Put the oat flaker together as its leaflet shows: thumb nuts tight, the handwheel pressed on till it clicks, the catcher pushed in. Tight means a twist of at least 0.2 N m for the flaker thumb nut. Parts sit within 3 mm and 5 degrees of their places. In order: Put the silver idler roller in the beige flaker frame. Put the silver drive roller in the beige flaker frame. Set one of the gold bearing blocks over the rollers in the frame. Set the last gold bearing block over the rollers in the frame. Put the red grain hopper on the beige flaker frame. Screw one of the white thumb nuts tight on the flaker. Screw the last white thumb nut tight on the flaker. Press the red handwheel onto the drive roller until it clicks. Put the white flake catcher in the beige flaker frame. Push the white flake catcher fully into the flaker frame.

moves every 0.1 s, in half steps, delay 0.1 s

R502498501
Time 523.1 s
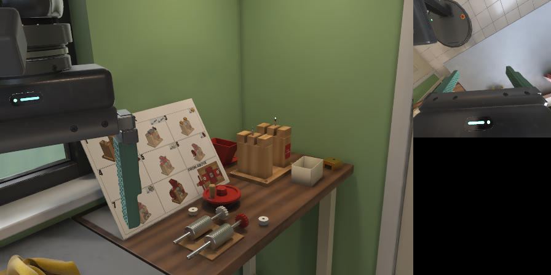C517 R467538313500600500409500458110e556452314

B502497500
B508490500
B516480501
B524471501
R503500508 B531463501
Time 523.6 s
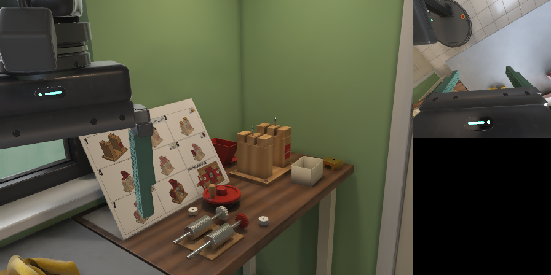C517 R471538319500600500409500458110e559452318

B535457501
B538453501
B540451501
B540451501
B537454501
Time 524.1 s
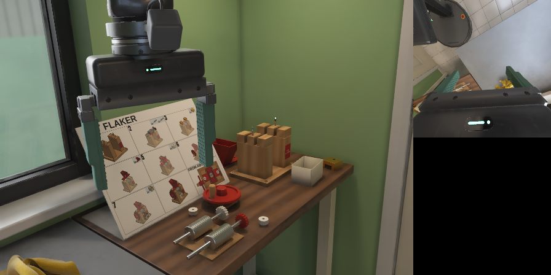C517 R486538351500600500409500458110e575452352

B533459501
B528466501
B522474501
B514483501
B506492500
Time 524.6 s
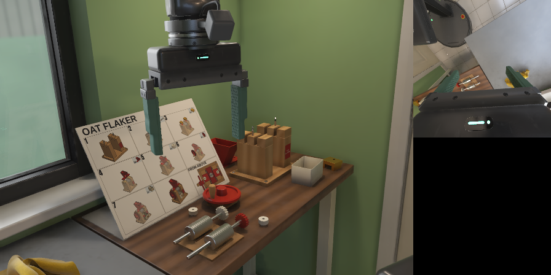C517 R496538371500600500410500457110e584453372

B506496500
B516495500
B529491501
B540487501
B548484501
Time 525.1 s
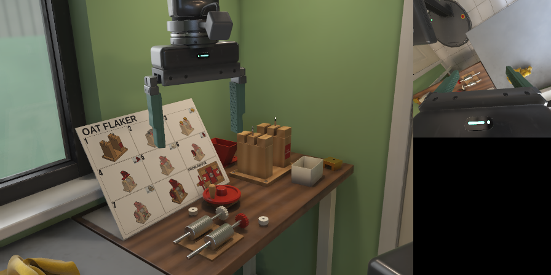C517 R494538382500600500410500457110e583453384

B554482502
B558481502
B560480502
B558481502
B554482502
